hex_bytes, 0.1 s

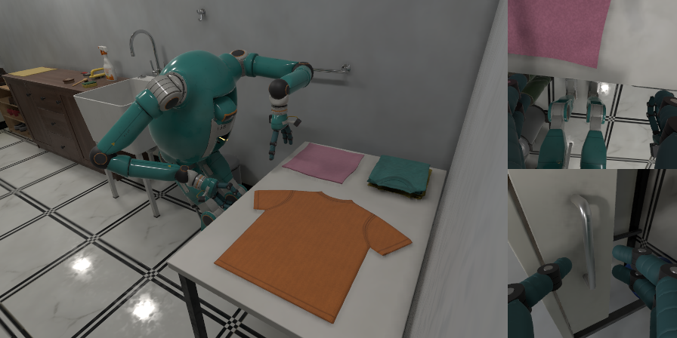R -111 706 988, 88 38 -30, -32 92 22, 41, tips 0 -30 145, 12 28 147, -12 28 147. L 71 547 1100, 0 100 0, -50 0 -86, 126, tips 0 75 145, 12 -74 147, -12 -74 147. Base. Camera 1408, -3 50 87, 100 6 0

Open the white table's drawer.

7E27F2801800800800AAD800800800800800800800800800800800800800800800000800800800800800800800800800800800800
